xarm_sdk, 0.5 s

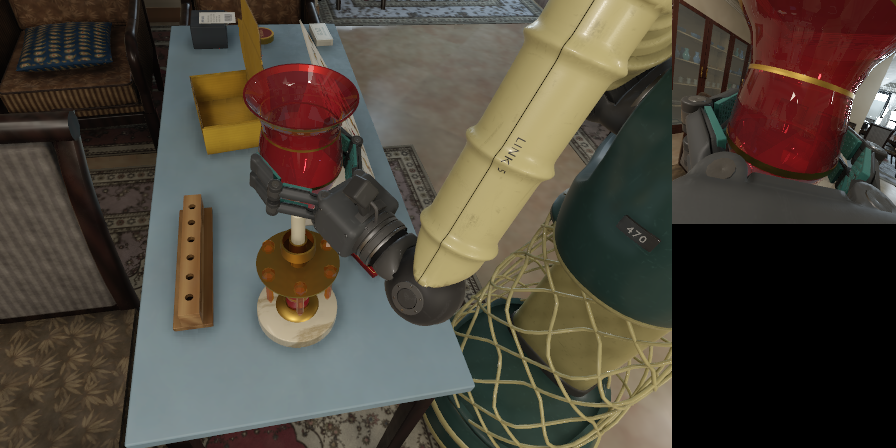R 644 -285 385, 18 -97 17, -98 -18 -1, 102. Base. Camera 850 91 747, -40 -52 -76, -84 53 7
arm.set_servo_cartesian([644.3, -284.7, 385.1, -2.1, -80.5, 102.7])
arm.set_gripper_position(775)
base.move(0.0, 0.0, 0.0)

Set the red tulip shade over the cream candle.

arm.set_servo_cartesian([644.4, -283.2, 356.2, -2.8, -81.0, 103.2])
arm.set_gripper_position(699)
base.move(0.1, 0.1, 0.0)
